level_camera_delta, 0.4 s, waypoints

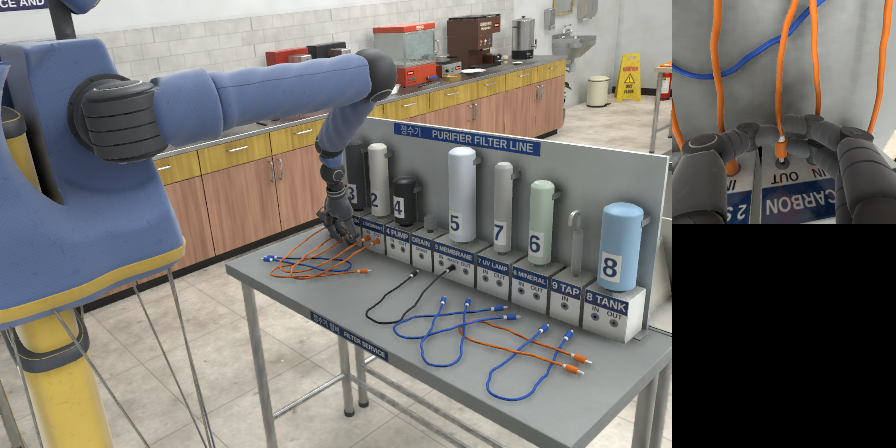R -37 752 1799, 6 97 24, -59 -16 79, 2, tips 0 -16 159, 15 6 161, -15 13 161. Camera 788, -3 36 93, 100 8 0

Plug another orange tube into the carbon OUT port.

R502499502502501498498t500505498i500496498m500495498
